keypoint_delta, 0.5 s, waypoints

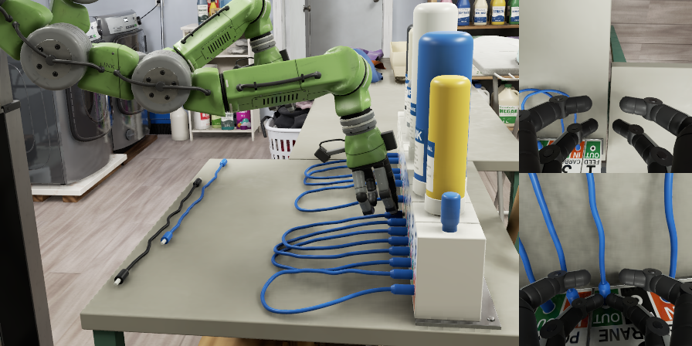R 204 419 1113, 27 96 -7, 26 0 96, 26, tips 18 -21 130, 18 21 130, -18 7 143, -18 -10 143. L 48 330 1602, 29 96 -5, 17 0 99, 26, tips 18 21 131, 18 -21 130, -18 -16 146, -18 16 146. Base. Camera 463, -1 29 96, 100 4 0

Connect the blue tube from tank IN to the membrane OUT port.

R489506502498501505496501496t500501500i500500501m500483491r500518491 L498498500499501496500501505t500500500i500500500m500500500r500500500 B499500500
